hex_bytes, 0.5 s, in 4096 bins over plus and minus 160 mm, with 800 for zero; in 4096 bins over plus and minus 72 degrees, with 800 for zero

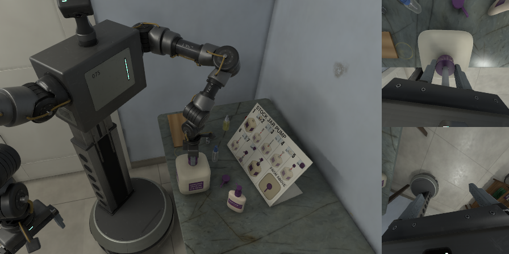R -388 724 299, 0 100 0, -56 0 -83, 110. L 11 1007 801, 0 100 0, 0 0 -100, 43. Base. Camera 1189, 0 71 71, 100 0 0

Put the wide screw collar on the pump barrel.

8008008008008008000008028067F78078029E77B7800800800
